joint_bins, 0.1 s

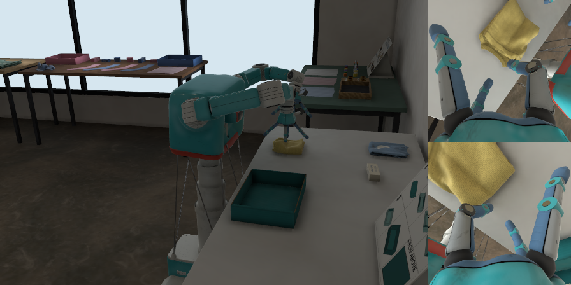R joints 109 24 -87 99 -75 73 -1, 364 39 94, 0 4 -100, 8 -100 -4, 34, tips 0 -24 123, 92 0 112, 0 24 123, -96 0 109. L joints 25 90 -16 127 -62 68 -46, 346 286 118, 3 -57 -82, 6 -82 58, 40, tips 0 26 123, 92 0 112, 0 -27 123, -96 0 108. Torso joints 350. Base. Camera 699 -1791 781, -33 88 -35, 94 34 -4

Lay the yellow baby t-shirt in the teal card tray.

126 122 126 123 124 125 130 68 128 128 128 128 128 128 128 128 128 128 128 128 128 128 128 128 128 128 128 80 128 128 128 128 128 128 128 128 128 128 128 128 128 128 128 128
